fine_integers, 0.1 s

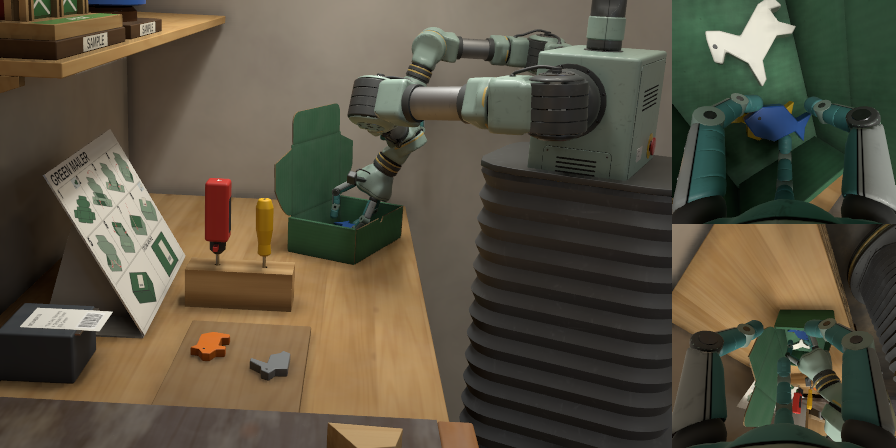R 558 -285 1070, 22 31 -92, -82 58 0, 54, tips 0 -35 147, 30 17 147, -30 17 146. L 561 -78 902, 48 14 -87, 83 23 50, 55, tips 0 35 146, 32 -17 146, -32 -17 146. Base. Camera -312 1636 1438, 45 -85 -27, -88 -48 5
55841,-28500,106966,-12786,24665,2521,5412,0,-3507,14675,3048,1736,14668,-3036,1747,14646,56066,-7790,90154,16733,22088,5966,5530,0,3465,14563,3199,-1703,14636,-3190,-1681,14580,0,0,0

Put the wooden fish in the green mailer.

55855,-28462,106962,-12796,24674,2503,5441,0,-3464,14629,3022,1705,14613,-3025,1702,14618,56113,-7742,89883,16699,22104,5958,5469,0,3765,14613,3099,-1803,14586,-3090,-1781,14630,7,-1,-3
